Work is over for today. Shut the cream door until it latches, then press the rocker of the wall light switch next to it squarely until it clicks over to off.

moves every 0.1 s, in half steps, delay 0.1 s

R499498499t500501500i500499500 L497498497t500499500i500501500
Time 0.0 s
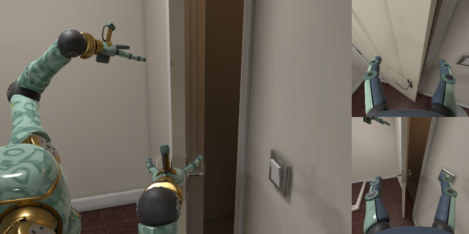C524 R497607436513507599598486488083t500451596i500549597e484650351 L470583537582529550549509413083t500550596i500451597e393611538

Rt500509500i500488500 L501504501499502501500t500490500i500512500
Rt500512500 L507514507499506504500t500488500i500512500
Rt500511499i500490499 L517532517497512509500t500489500i500511500
Rt500508499i500490499 L529552528495520514500t500496501i500507501
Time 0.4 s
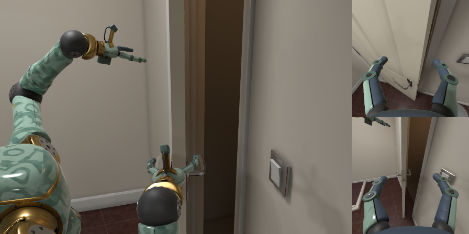C524 R497607436513507599598486488067t500460597i500538597e484650351 L472585538582531547546510412067t500539597i500462597e393613538

Rt500506500i500489500 L537568534493524518500t500483500i500528498
Rt500505500i500488500 L539580538495526523500t500501499i500501499e584598517
R497500497t500505500i500488500 L534586536495526526500t500503499i500495499e567592506
Rt500506500i500488500 L529588534495524526500t500506499e542570497
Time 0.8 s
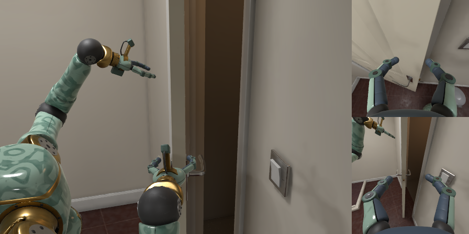C524 R497607437513507599598486488047t500468596i500526597e484650351 L480601546584546530528511405046t500532597i500475597e407630543

Rt500507500i500488500 L524580527495522523500e523548494
Rt500508500i500495500 L524568521496520518500e510530496
Rt500511500i500495500 L527552515497518511500e508518497
Rt500512500i500497500 L531532508497516506500e508502500
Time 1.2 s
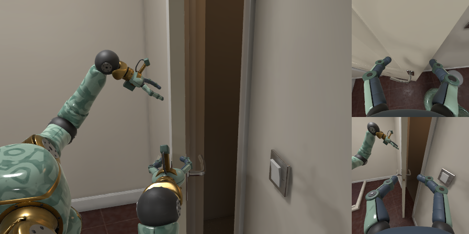C524 R497607436513507599598486488027t500477596i500515597e484650351 L486617551579559515511510401058t500535596i500466597e414641542

R504500501500506500500t500504499i500491497 L537516502e516492501
R513502507497514500500t500515494i500474487 L544506498500500500500
R523506514494522500500t500507498i500491497 L555500498500494497500
R534512522494530503500t500517493i500482489 L571500499500492497500
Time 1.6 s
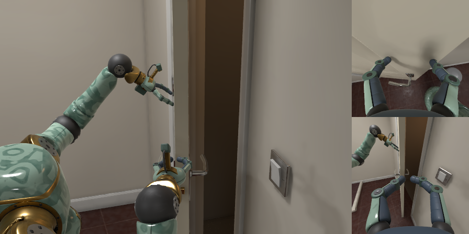C524 R499608438522509597597486479000t500491594i500499591e485648352 L496621552579560511507509401059t500535596i500466597e419640542

R538516526494536503500t500496503i500513506 L578498501499490499500
R536518529496536501500t500495503 L579498502499490499500
R536520532497536500500 L576498502500490497500
R536524535497538500500 L572498503500490497500
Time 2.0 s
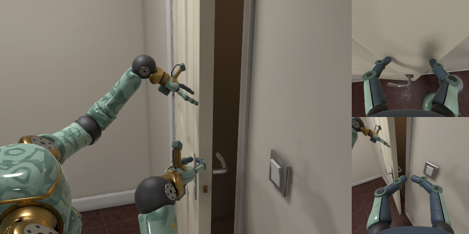C524 R508612444543513589590487458008t500489596i500508596e489647357 L512621553579559515513508401059t500535596i500466597e432640540

R537528539500538500500 L565496505500492497500
R537530542500538500500i500501500 L559498505501492499500
R539534546501538499500 L548498505501494499500
R539538549501536496500 L540498505500494497500
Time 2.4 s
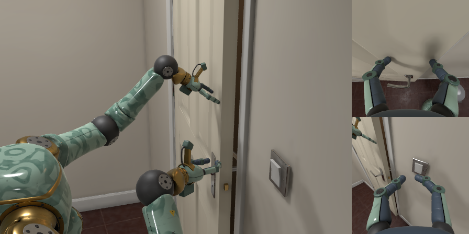C524 R516618453566513574575487435013t500488597i500512597e496651371 L526621554579558521519509402059t500535596i500466597e445638536

R539544552503536494500 L534498505
R539546555503536494500e499532578 L530498504500496500500
R540548556504536493500e495528576 L527498504
R540548556506536491500e490526574 L525498503
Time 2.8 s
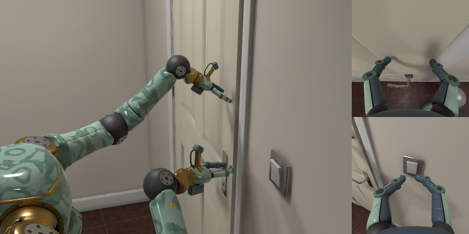C524 R526628465583510554555486418013t500488597i500512597e497658388 L534621556578558523522508403059t500535596i500466597e452636532

R543546553506534491500e485520572 L521498501
R549542550506532491500e485514569 L523498503501500499500
R544534541503526491500e489506557 L524500501
R533520524503518494500 L520500500i500499500
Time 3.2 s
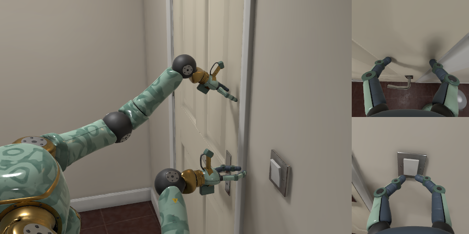C524 R535637476594503533533487407013t500488597i500512597e494663403 L538621557578558524523508403058t500535596i500466596e456633529

R518506510503510497500 L511498497
Li500499501
L508498497
Li500499502
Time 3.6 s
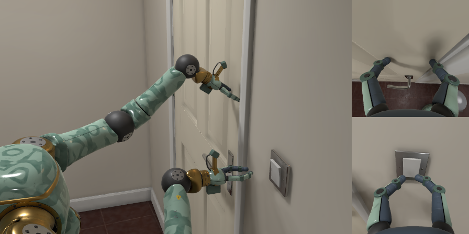C524 R539639479596500527527487404013t500488597i500512597e493663409 L539621558578558524524508403059t500535596i500465596e458632528

hold
Lt500501500
R503500497
R504500496 Li500499502
hold
R501498496
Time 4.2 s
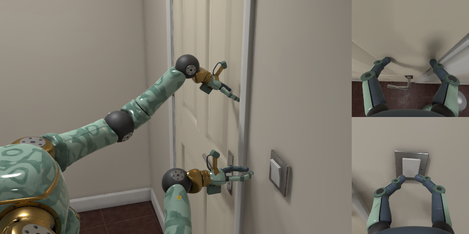C524 R539639478596500527527487405013t500488597i500512597e493663408 L539621557578558525525508403060t500536596i500465596e458632528

hold
R503500497
R506500500 L507500499t500507500i500491501
R516500501 L499500496t500512500i500482499
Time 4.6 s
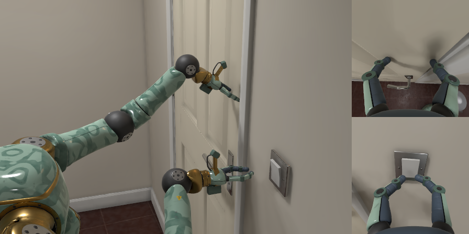C524 R539639478596500527527487405013t500488597i500512597e493663408 L539621557578558525525508403060t500536596i500465597e458632528

R528500505 L484500493t500511500i500480497
R537500508 L459500488t500508500i500484497
R534496508 L430494480i500497500
R527494504 L413494474t500501500i500503501
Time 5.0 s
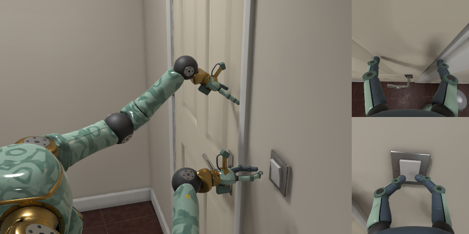C524 R546639480596501527527487405013t500488597i500512597e494661410 L534621556578558524523508403083t500549597i500446595e451637533

R524494501e507482510 L413496474i500505502e435524532
R523498503500502500500e506482508 L422498477e437516528
R520500503 L432498478
R516498501 L449498484
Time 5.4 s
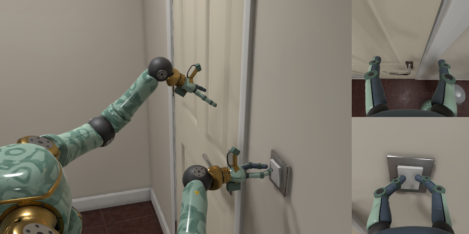C524 R551639481596501527526487404013t500488597i500512597e495659411 L519621552578557524523509403083t500549597i500450597e440640538

R511498500 L467498488
R508498500 L483498492
R508498500
hold
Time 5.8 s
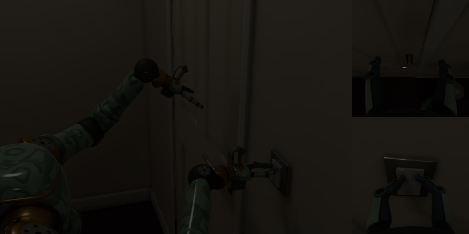C524 R554639482596501526526487404013t500488596i500512597e495657413 L511621550578558523523508403083t500549597i500450597e434641540

R506498497
hold
hold
hold
hold
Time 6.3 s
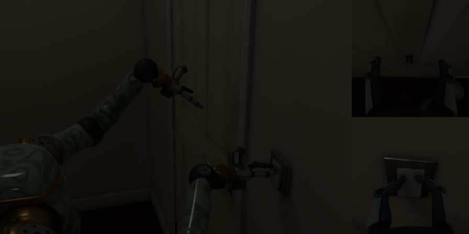C524 R554639482596501527526487404013t500488596i500512596e495657413 L511621550578558523523508403083t500549597i500450597e434641540

hold
Rt500499501 L500496497
hold
Rt500498501
hold
Rt500496501i500502501
R499498496500500500500t500483500i500515500
R490498493499500501500t500467498i500531499
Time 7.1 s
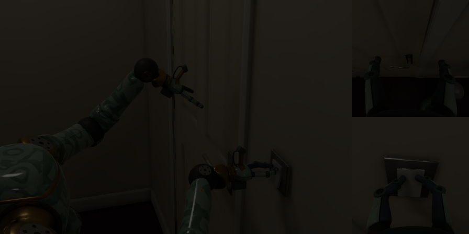C524 R554639482596501527526487404013t500488596i500512596e495657413 L511621550578558523523508403083t500549597i500450597e434641539

R469498489499500507500t500455494i500547494
R445496482497500511500t500473498i500537494
R425496477496500513500t500491500i500513498e497514486
R413496474496500516500t500504503i500496502e494514489
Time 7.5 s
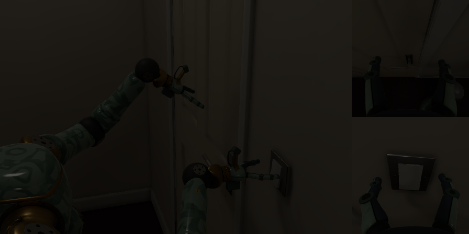C524 R547639480596507527527487405083t500445594i500557593e494660410 L512621550578558523523508403083t500549597i500450597e434641540

R413498474495500517500t500505502e493514496
R423498478496500516500e492512503
R442500482497500511500i500498501e494510506
R460498486499500507500e496506504
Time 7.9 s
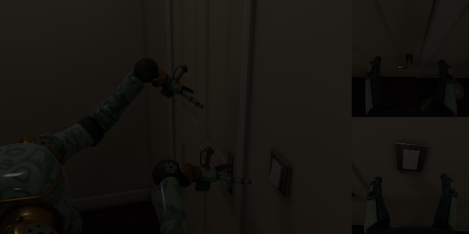C524 R531639476595518526529487405083t500450596i500550596e493662409 L511621550578558523523508403083t500549597i500450597e434641540

R479498490499500504500
hold
R497498497
hold
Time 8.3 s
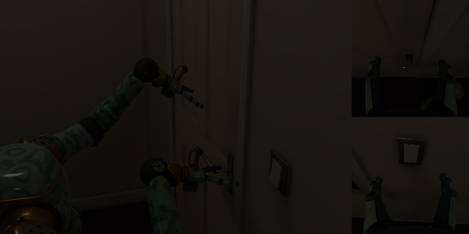C524 R526639474594522526529487405083t500451596i500550597e492663410 L511621550578558523523508403083t500549597i500450597e434641540

hold
hold
hold
R496498496
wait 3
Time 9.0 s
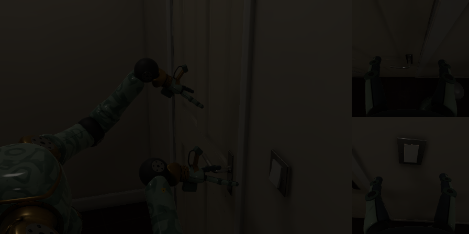C524 R526639474594521526529487405083t500451596i500549597e492663410 L511621550578558523523508403083t500549597i500450597e434641540

hold
hold
hold
hold
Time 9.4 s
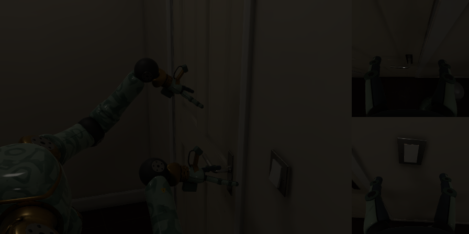C524 R526639474594521526529487405083t500451596i500549597e492663410 L511621550578558523523508403083t500549597i500450597e434641540

hold
hold
hold
hold
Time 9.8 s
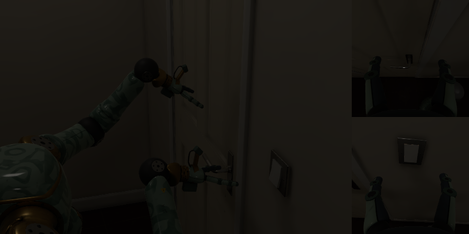C524 R526639474594521526529487405083t500451596i500549597e492663410 L511621550578558523523508403083t500549597i500450597e434641540

done
